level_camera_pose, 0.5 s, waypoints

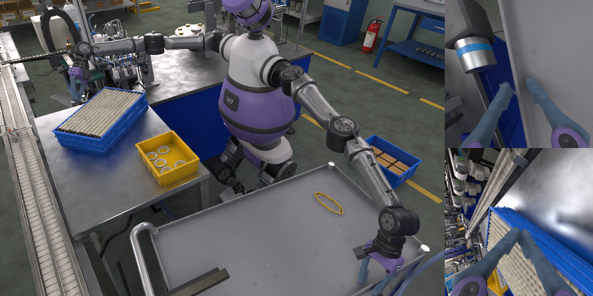R -621 651 1106, -11 70 -71, 18 72 67, 0. L 409 825 393, -17 94 -31, -48 20 86, 27. Camera 1699, 0 64 77, 100 0 0
R345663527489570429518572567000 L602706348483594469452520586027

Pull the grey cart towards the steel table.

L602706348483594469452520586000
